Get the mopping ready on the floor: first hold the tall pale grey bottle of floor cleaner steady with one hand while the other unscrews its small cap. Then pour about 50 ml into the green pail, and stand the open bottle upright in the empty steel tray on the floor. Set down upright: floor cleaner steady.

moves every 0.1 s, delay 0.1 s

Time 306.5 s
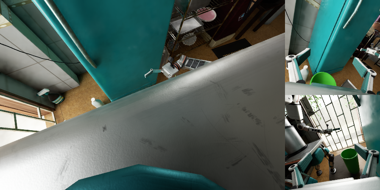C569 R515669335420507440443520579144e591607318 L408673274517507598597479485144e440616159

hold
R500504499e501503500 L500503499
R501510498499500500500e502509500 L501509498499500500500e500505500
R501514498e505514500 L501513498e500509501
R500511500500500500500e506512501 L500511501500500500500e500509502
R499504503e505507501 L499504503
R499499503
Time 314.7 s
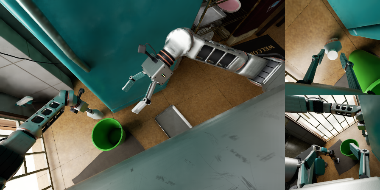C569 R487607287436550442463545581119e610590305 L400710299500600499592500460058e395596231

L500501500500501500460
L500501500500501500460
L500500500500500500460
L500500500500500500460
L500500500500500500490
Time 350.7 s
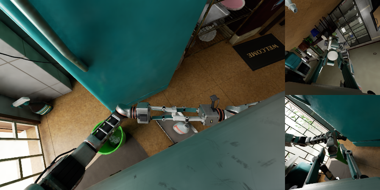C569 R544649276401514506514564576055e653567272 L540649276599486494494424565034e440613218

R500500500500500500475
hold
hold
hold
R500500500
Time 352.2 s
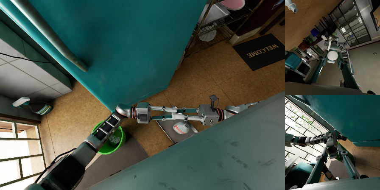C569 R544649276401514506514564576034e653567272 L540649276599486494494424565034e440613218

hold
hold
L500500500
hold
hold
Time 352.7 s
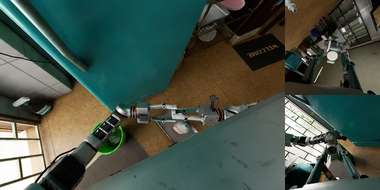C569 R544649276401514506514564576034e653567272 L540649276599486494494424565065e440613219

R502499500 L498500500
R506499500 L495501500500500500503
R511500500500500499500 L490501501500500500505
R516504502500500497500 L483502501
R519511505500501493500 L477503501
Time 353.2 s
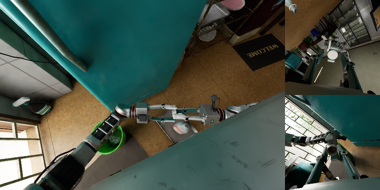C569 R546649276401515506514563576034e653566272 L539649276599486494494424565067e439613218

R520520510499501488500 L473504501
R517530514499502483500 L475504501
R512540519498502479500 L480503502
R509547521498503476500 L486502501
R507552522497503475500
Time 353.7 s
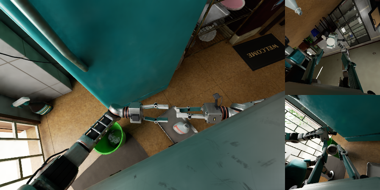C569 R552657280405530507525561575034e654563273 L530650277599486494494424565070e434612218

R506554521497502474500
R506556520497502473500
R506557520497502473500
R507557519497502473500
R507558518496502473500
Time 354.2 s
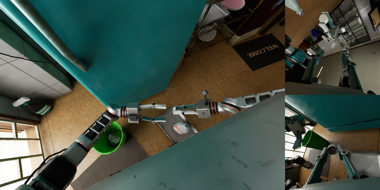C569 R555679288421561508548551572034e651567276 L528651277599486494494424565070e432612218

R508560517496501473500e477532506
R508561516496501473500e473537504
R509563513496501474500e469540502
R510563512497501474500e463542503
R511565511497501473500
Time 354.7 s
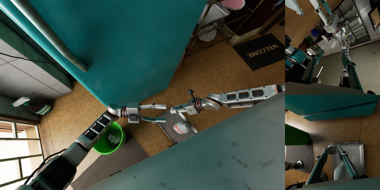C569 R558703295448585505564535569034e641580279 L528651277599486494494424565070e432612218

R511566510497500473500
R512568507497500473500
R512567506498499474500e434541508
R511565504498499477500
R509559504499499481500
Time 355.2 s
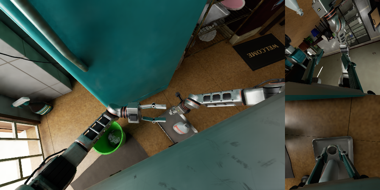C569 R562730298481598501573513567034e621597281 L528651277599486494494424565070e432612218

R507551503499500486500
R505540501500500491500
R503529501
R502520500
R501512500
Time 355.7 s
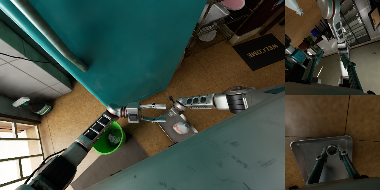C569 R565750299500600499574501568034e597609279 L528651277599486494494424565070e432612218

R500507500
hold
hold
hold
hold
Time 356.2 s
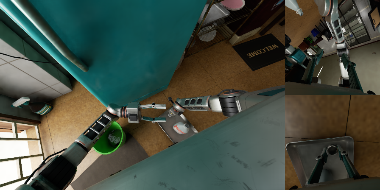C569 R565753300501600500574500568034e592611278 L528651277599486494494424565070e433612218

R500500500500500500522
R500499500
R500496500
R500492500
R500485501500500501500
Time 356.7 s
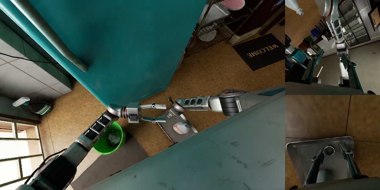C569 R565753299501600500574499568056e593611278 L528651277599486494493424565070e433612218

R499477500500500502500
R497468500500500505500
R496459499500500508500
R494452498501500512500
R492449497501501516500
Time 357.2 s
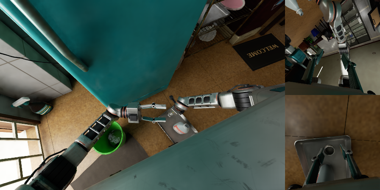C569 R564743300497600501574502568056e606605281 L528651277599486494493424565070e433612218

R491450497501501517500e553468502
R492455497501501516500e544471501
R493465498501500513500
R495475497501500510500
hold
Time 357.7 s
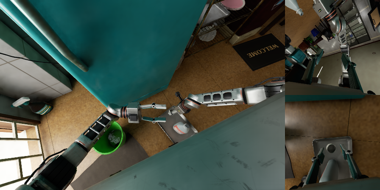C569 R561724299477597503572515567056e626594282 L528651277599486494493424565070e433612218

hold
hold
hold
hold
hold
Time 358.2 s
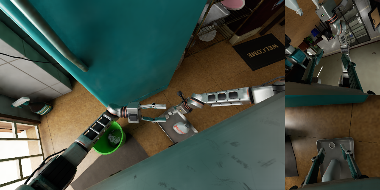C569 R561721298472596503571519567056e629591281 L528651277599486494494424565070e433612218

R500499500
hold
hold
R500500500
hold
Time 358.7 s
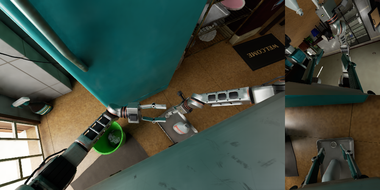C569 R561721298472596503571519567056e629591281 L528651277599486494494424565070e432612218

hold
hold
hold
hold
hold
